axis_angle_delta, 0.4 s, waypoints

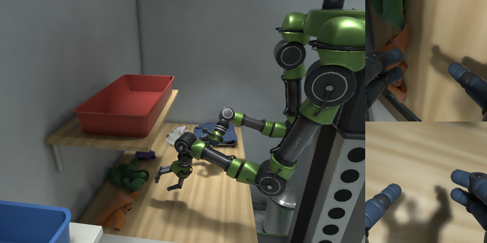R 456 -162 112, 66 6 -75, 28 -95 17, 56, tips 0 -37 146, 12 36 147, -12 36 147. L 592 86 88, 67 0 -75, -75 1 -67, 50, tips 0 34 146, 12 -33 146, -12 -33 147. Base. Camera 390 936 806, 13 -89 -43, -99 -14 0

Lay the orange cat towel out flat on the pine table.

right position: 0.0 0.0 0.0; gripper: 5.6; thumb: 0.0 0.0 0.0; index: 0.0 0.0 0.0; middle: 0.0 0.1 0.0
left position: 6.1 -1.1 -0.8; rotation: 0.04 0.17 -0.98 0.5; gripper: 5.0; thumb: 0.0 0.0 -0.1; index: 0.0 0.0 0.0; middle: 0.0 0.0 -0.1
base: 0.0 0.0 0.0
